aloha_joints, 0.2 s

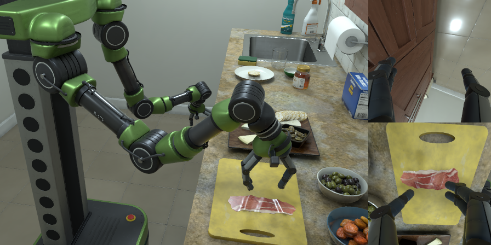R joints 21 57 80 -161 100 -20, 708 -428 992, 0 0 -100, -99 -13 0, 62, tips 0 -40 145, 12 38 146, -12 38 146. L joints 40 12 85 -28 -101 -37, 446 597 594, 33 34 -88, -94 6 -33, 126, tips 0 75 145, 12 -74 147, -12 -74 147. Torso joints 424. Camera 617 -1197 1565, -14 87 -48, 99 17 2
[0.692, 0.218, 1.485, -0.482, -1.763, -0.646, 1.00, 0.000, 0.075, 0.145, 0.012, -0.074, 0.147, -0.012, -0.074, 0.147, 0.373, 0.993, 1.398, -2.818, 1.747, -0.341, 0.49, 0.000, -0.040, 0.145, 0.012, 0.038, 0.146, -0.012, 0.038, 0.146, 0.424]

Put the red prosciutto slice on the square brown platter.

[0.692, 0.218, 1.485, -0.482, -1.763, -0.646, 1.00, 0.000, 0.075, 0.145, 0.012, -0.074, 0.147, -0.012, -0.074, 0.147, 0.373, 0.964, 1.403, -2.825, 1.724, -0.343, 0.49, 0.000, -0.040, 0.145, 0.012, 0.039, 0.146, -0.012, 0.039, 0.146, 0.424]
